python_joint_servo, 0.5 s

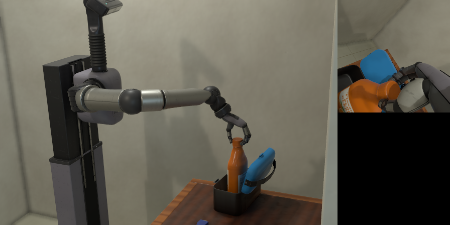R joints 98 23 81 73 73 59 -133, 642 -11 970, 0 0 -100, 98 19 0, 32, tips 11 17 104, 18 61 105, 3 62 105, -10 55 102. Torso joints 757. Camera 1109 -1563 1595, -41 86 -30, 91 42 -4
arm.servo_j([1.705, 0.400, 1.409, 1.270, 1.269, 1.021, -2.330])
arm.gripper.move(0.032)
arm.move_thumb(0.011, 0.017, 0.104)
arm.move_index(0.018, 0.061, 0.105)
arm.move_middle(0.003, 0.062, 0.105)
arm.move_ring(-0.010, 0.055, 0.102)
torso.move(0.757)

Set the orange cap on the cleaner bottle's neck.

arm.servo_j([1.694, 0.011, 1.337, 0.830, 1.177, 1.552, -1.458])
arm.gripper.move(0.017)
arm.move_thumb(0.014, 0.037, 0.099)
arm.move_index(0.018, 0.048, 0.102)
arm.move_middle(0.004, 0.053, 0.102)
